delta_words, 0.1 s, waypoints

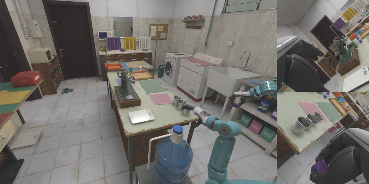R 718 514 804, -4 100 8, -49 -9 87, 21, tips 15 27 124, 21 61 125, 4 64 125. L 304 475 602, -32 77 56, 38 64 -67, 96, tips 15 12 123, 21 -106 124, 4 -106 125. Base. Camera 1576, 0 46 89, 100 -1 0

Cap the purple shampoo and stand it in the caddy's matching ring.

R right 0 close 15t501518495i499488496m500495498 L right 0 tipaway 1t500500501m500500500 B496469511
